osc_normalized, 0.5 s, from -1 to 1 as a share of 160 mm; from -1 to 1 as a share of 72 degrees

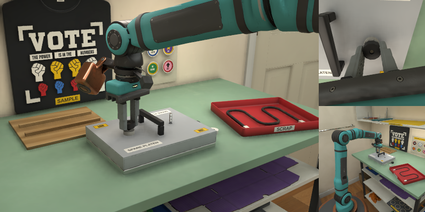R 679 178 77, 0 0 -100, -25 97 0, 29. Camera -69 590 432, 78 -53 -34, -56 -83 2

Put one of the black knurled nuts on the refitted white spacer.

[0.001, -0.003, -0.002, 0.005, 0.003, -0.796, 1.00]
